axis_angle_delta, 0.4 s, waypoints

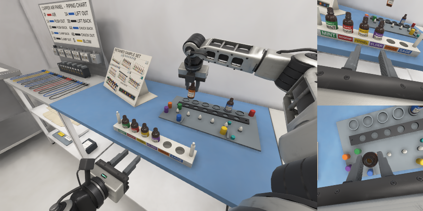R 474 -489 163, 19 -35 -92, -88 -47 -1, 32. L 384 -124 45, 43 -89 -17, -90 -44 0, 41. Base. Camera 113 -50 422, 69 -47 -55, -57 -82 0

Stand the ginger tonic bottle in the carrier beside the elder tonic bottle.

right position: -7.2 15.0 -0.2; rotation: 0.81 0.56 0.19 3.2; gripper: 2.6
left position: 0.0 0.0 0.0
base: 0.0 0.0 0.0
